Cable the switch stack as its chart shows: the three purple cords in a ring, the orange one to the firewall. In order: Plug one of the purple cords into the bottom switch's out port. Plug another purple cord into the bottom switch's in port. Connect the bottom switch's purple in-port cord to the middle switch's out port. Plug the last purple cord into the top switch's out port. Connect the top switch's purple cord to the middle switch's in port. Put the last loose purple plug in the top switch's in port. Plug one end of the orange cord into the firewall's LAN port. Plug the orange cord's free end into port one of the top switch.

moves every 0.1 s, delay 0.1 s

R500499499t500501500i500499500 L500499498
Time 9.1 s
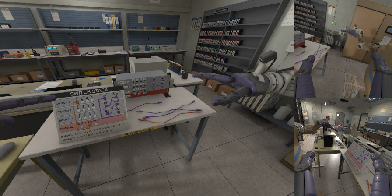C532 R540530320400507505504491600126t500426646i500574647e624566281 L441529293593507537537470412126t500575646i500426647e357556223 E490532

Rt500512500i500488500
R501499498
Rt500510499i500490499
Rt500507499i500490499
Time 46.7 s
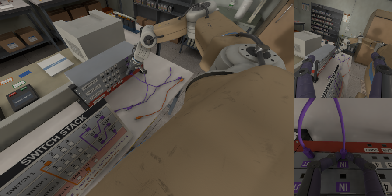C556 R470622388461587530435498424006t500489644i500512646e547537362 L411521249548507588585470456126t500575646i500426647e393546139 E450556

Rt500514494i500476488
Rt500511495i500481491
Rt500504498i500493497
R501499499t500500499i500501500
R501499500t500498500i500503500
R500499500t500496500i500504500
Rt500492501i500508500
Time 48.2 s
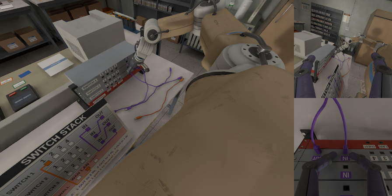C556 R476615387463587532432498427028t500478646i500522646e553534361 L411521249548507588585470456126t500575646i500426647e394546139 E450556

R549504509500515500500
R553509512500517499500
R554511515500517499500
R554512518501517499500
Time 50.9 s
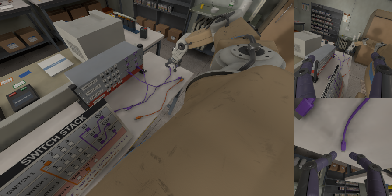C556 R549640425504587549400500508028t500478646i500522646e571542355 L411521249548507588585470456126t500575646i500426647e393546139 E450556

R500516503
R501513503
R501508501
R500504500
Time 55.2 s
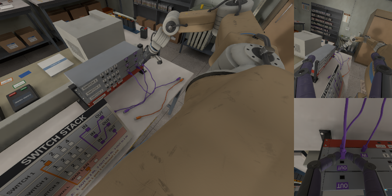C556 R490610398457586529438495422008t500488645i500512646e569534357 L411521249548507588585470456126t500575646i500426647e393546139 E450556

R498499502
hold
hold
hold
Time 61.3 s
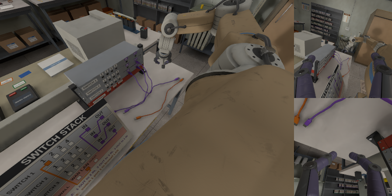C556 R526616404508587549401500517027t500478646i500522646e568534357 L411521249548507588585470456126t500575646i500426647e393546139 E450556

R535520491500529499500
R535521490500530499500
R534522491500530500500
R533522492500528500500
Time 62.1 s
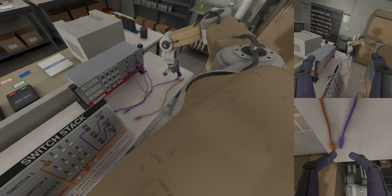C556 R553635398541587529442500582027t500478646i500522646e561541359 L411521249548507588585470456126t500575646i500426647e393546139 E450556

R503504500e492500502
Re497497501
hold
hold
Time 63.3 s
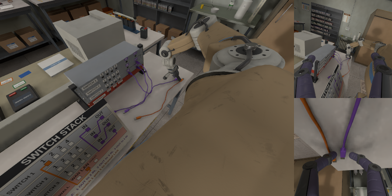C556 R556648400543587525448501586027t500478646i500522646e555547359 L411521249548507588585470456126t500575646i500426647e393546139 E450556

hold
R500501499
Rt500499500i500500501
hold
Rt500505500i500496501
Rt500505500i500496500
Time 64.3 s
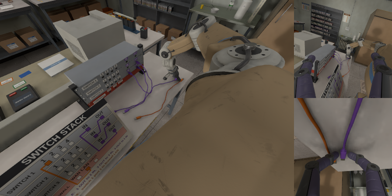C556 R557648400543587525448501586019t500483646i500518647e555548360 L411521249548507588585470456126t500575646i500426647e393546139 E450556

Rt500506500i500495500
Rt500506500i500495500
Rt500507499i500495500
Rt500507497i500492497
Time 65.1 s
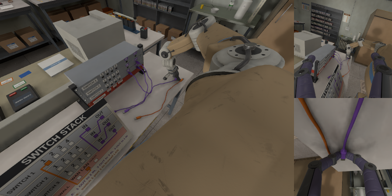C556 R557648400543587525448501586007t500489646i500512646e554548360 L411521249548507588585470456126t500575646i500426647e393546139 E450556

hold
R500496500t500529482i500458470
R499491500500498501500
R496483500501493500500t500527484i500460473
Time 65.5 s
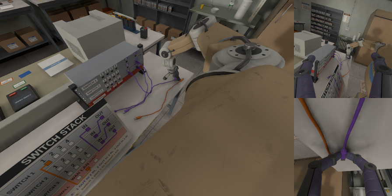C556 R556647400543587525448501585006t500489645i500512646e555547360 L411521249548507588585470456126t500575646i500426647e393546139 E450556

R490476500501488500500t500522488i500466480
R482471501500482500500t500516493i500474487
R475469503500477500500t500513494i500478489
R470470504500473500500t500517492i500473486
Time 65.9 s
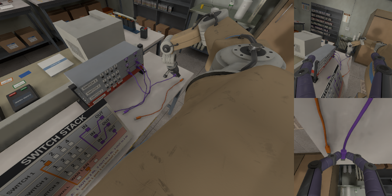C556 R550637401536587535430500572007t500489646i500513646e560542359 L411521249548507588585470456126t500575646i500426647e393546139 E450556

R468472504500472500500t500521490i500469483
R466472504501471500500t500520490i500471484
R466471503501470500500t500516493i500476488
R466472501500471500500t500514493i500478489
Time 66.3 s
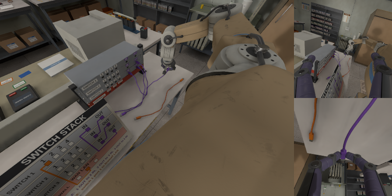C556 R535625403518586547406500535007t500489646i500512646e566537358 L411521249548507588585470456126t500575646i500426647e393546139 E450556

R466473499500471501500
R466473497500470501500
R465473495500470501500t500516493i500476488
R466474494500471500500t500520490i500472484e502493498
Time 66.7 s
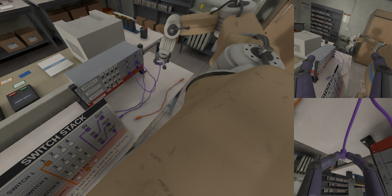C556 R519613403495586550400499491008t500488646i500512646e571535356 L411521249548507588585470456126t500575646i500426647e393546139 E450556

R466475492500471500500t500515493i500478489e501493499
R466477488500470501500e501494499
R468480486500471501500
R470484488500474501500
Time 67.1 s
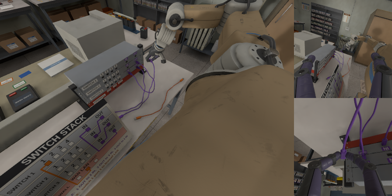C556 R503603399474586543414499449008t500488646i500512646e573532355 L411521249548507588585470456126t500575646i500426647e393546139 E450556

R473489492500477501500
R477493500500482501500
R482497505500488501500
R489499506500493500500
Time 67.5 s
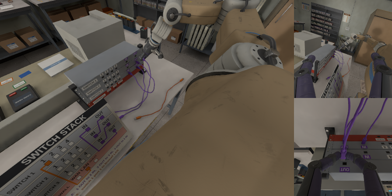C556 R492600397461586533433498426008t500488646i500512646e570531356 L411521249548507588585470456126t500575646i500426647e393546139 E450556

R494499505500496500500
R497499502
hold
hold
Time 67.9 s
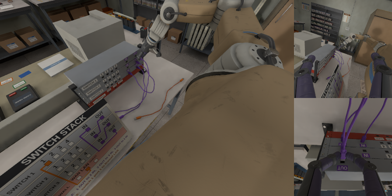C556 R489600399459586530437498422008t500488646i500512646e567530357 L411521249548507588585470456126t500575646i500426647e393546139 E450556

hold
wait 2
R502499499
hold
hold
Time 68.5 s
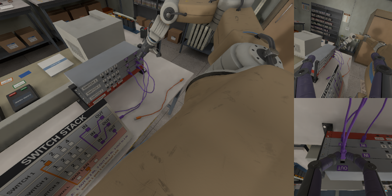C556 R489600399459586531437498422008t500488646i500512646e567530357 L411521249548507588585470456126t500575646i500426647e393546139 E450556

hold
R499498500
R498498501500500499500
R497497501
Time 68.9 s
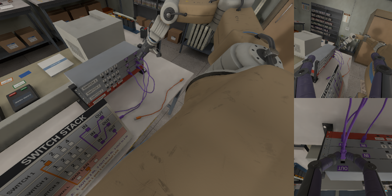C556 R489600399459586531437498422008t500488646i500512646e567530357 L411521249548507588585470456126t500575646i500426647e393546139 E450556

R496497502500501499500
R496497502500502499500
R496498502500501499500
R496498503500500499500
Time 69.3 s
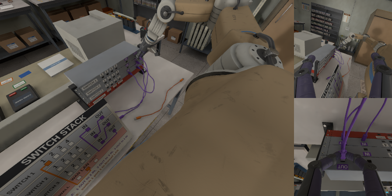C556 R487600400461587531436499423008t500488646i500512646e564530358 L411521249548507588585470456126t500575646i500426647e393546139 E450556

R496499503
R497499502
R498498501
hold
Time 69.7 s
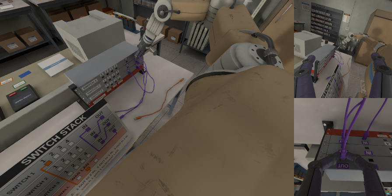C556 R485600402462587531436500423008t500488646i500512646e561529359 L411521249548507588585470456126t500575646i500426647e393546139 E450556

Rt500518492i500473486
Rt500521490i500469482
Rt500524487i500465478
Rt500528484i500460473
R499498500t500530482i500457469
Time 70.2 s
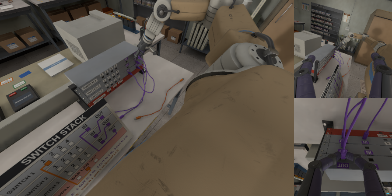C556 R485600402462587531436500423007t500489646i500512646e560529359 L411521249548507588585470456126t500575646i500426647e393546139 E450556

R497499501
R496499503
R494499504
R494499505
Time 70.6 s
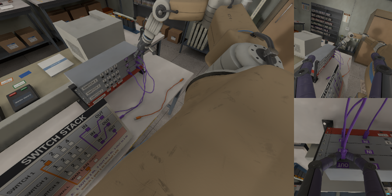C556 R484600403462587531436500423006t500489645i500512646e559529360 L411521249548507588585470456126t500575646i500426647e393546139 E450556

R493499505
R492499506
hold
R495498504t500530481i500458470
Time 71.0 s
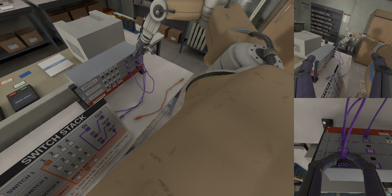C556 R482600404463588530436500423006t500490645i500513646e556529361 L411521249548507588585470456126t500575646i500426647e393546140 E450556

hold
hold
R497498502
R498498500
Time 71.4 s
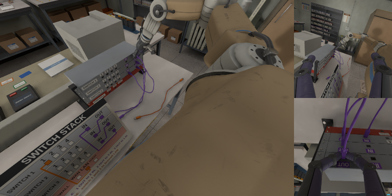C556 R482600404463588530436500423006t500490645i500513646e556529361 L411521249548507588585470456126t500575646i500426647e393546140 E450556

R500498499
R502497498
hold
R501498498
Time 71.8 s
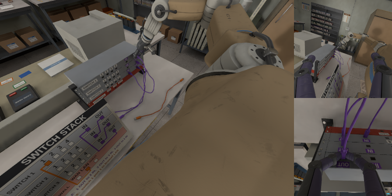C556 R483600403462587531436499423006t500490645i500513646e558529360 L411521249548507588585470456126t500575646i500426647e393546139 E450556

hold
Rt500528483i500460473
Rt500519490i500471484
Rt500507497i500489496
R500498499t500499500i500501500
Rt500497500i500503500
R500498500t500496500i500504500
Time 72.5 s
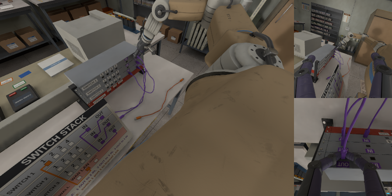C556 R483600403462587531436500423009t500488646i500514646e559529360 L411521249548507588585470456126t500575646i500426647e394546138 E450556

Rt500491500i500508500
R501498498
R503495497i500504500
R504491496
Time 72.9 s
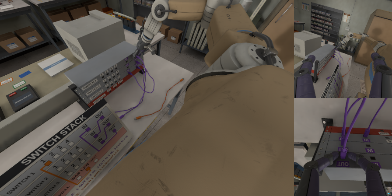C556 R483600403462587531436500423024t500480646i500521647e559529360 L411521249548507588585470456126t500575646i500426647e393546139 E450556

R504485493500498500500
R504481489500496500500
R501484479500492500500e508493497
R497489468500487500500
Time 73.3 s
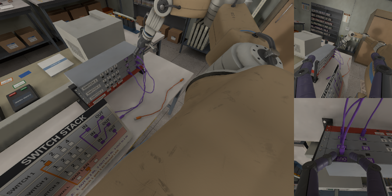C556 R485594401461587530438500421027t500478646i500522647e561528359 L411521249548507588585470456126t500575646i500426647e393546139 E450556

R492499457500481500500
R489508451500478500500
R487515447499475500500
R486520446499474500500
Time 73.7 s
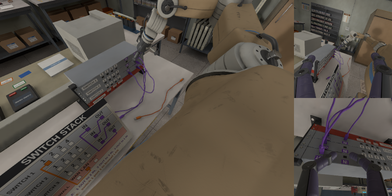C556 R481594384455587520460500408027t500478646i500522647e565528358 L411521249548507588585470456126t500575646i500426647e393546139 E450556

R485524446499473500500
R486526448499474501500e488505504
R486528450500474501500
R487530450500474501500
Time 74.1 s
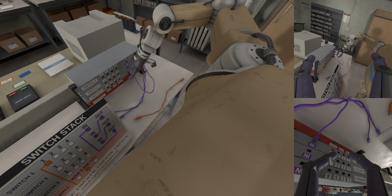C556 R475604360451587501498500400027t500478646i500522647e562530359 L411521249548507588585470456126t500575646i500426647e393546139 E450556

R487533450499474501500
R487535453499474500500
R487537457500475500500
R489536461500477501500
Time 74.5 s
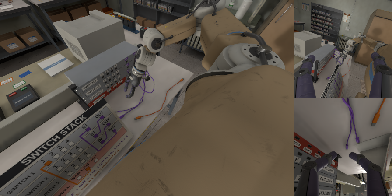C556 R468619338455587482537500407027t500478646i500522647e550536362 L411521249548507588585470456126t500575646i500426647e393546139 E450556

R491533468500480501500e467516499
R492529476500484501500
R495520486500490501500
R498512493500494500500
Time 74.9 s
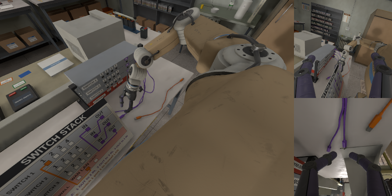C556 R464633324462587469563500422027t500478646i500522647e536543361 L411520249548507588585470456126t500575646i500426647e394546139 E450556

R500505497
hold
hold
hold
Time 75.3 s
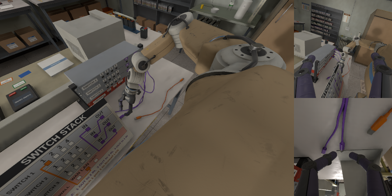C556 R463637322463587467567500426027t500478646i500522647e533545361 L411520249548507588585470456126t500575646i500426647e394546139 E450556

hold
hold
R501498501
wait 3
R499503499
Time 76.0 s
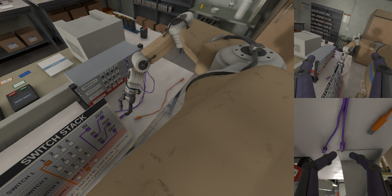C556 R463637323463587467567500426027t500478646i500522647e533545361 L411520249548507588585470456126t500575646i500426647e394546139 E450556

R497508497500499501500
R495514496
R494517495499499500500
R495517496
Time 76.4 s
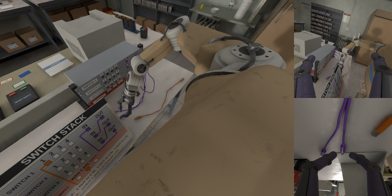C556 R461642322463587466568500426027t500478646i500522647e531548360 L411520249548507588585470456126t500575646i500426647e394546139 E450556

R497515497
R499510497
R501505499
hold
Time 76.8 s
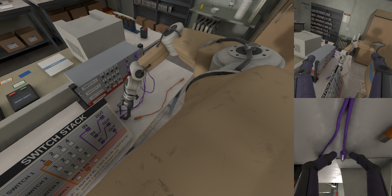C556 R460648320464586465568499427027t500478646i500522646e527552358 L411520249548507588585470456126t500575646i500426647e394546139 E450556

hold
R501501500500499500500
Rt500499501
hold
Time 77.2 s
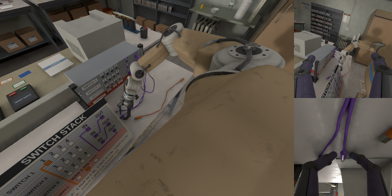C556 R459648320463586465569500427027t500478645i500522646e527552358 L411521249548507588585470456126t500575646i500426647e393546139 E450556

Rt500503501i500496501
Rt500504500i500496500
Rt500505500i500495500
Rt500506500i500494500
hold
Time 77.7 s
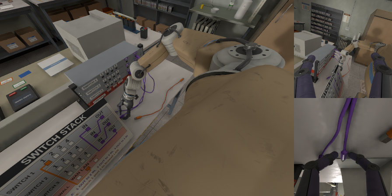C556 R459648321463586465569500427021t500482646i500519647e527552358 L411521249548507588585470456126t500575646i500426647e393546139 E450556

Rt500505500i500495500
Rt500506500i500494500
Rt500506500i500499500
Rt500502499i500497499
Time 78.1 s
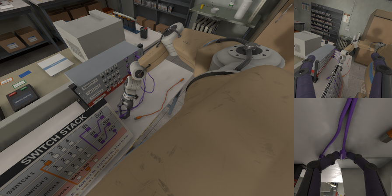C556 R459647321463586465569500427014t500485647i500515647e527552358 L411521249548507588585470456126t500575646i500426647e394546139 E450556

R503502498t500513494i500480491
Rt500525486i500464479
Rt500532480i500457469
Rt500532480i500460472
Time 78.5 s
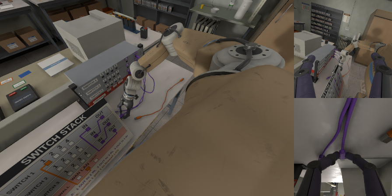C556 R459648321463586465569500427008t500486646i500511645e527552358 L411521249548507588585470456126t500575646i500426647e394546139 E450556

Rt500532480i500461474
Rt500531481
hold
hold
R503497499500501500500
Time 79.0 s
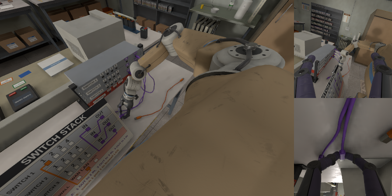C556 R459648321463586465569500427007t500487646i500510644e527552358 L411520249548507588585470456126t500575646i500426647e394546139 E450556

R504491500500503499500
R504482507500507499500t500530482i500464477
R507477514499512499500t500524487i500471485
R511474524498518499500t500519491i500479491
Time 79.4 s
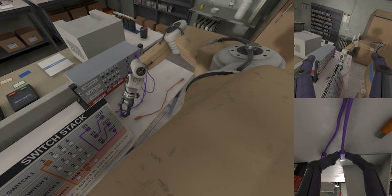C556 R461643322461587468563500422007t500487646i500511645e530550359 L411520249548507588585470456126t500575646i500426647e394546139 E450556

R515472533498523499500t500516493i500483493
R518473539498527499500e535483503
R519474542497529499500t500519491i500477489e537482501
R519475543497530499500t500522488i500473485
